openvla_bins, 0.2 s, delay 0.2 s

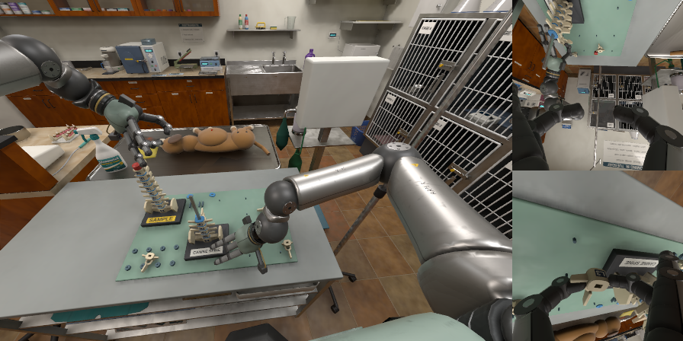R -54 248 578, -39 51 77, -84 15 -52, 26, tips 0 -23 129, 23 88 141, 0 20 130, -23 87 141. L -263 -93 501, 77 48 42, 1 -67 75, 39, tips 0 29 128, 23 -102 129, 0 -27 130, -23 -103 129. Base. Camera 636, 0 -74 -67

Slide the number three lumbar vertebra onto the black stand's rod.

117 95 103 125 127 126 23 128 128 128 128 127 128 128 127 127 128 127 129 128 128 128 128 128 128 78 128 128 128 128 128 128 128 128 128 128 128 128 128 128 128
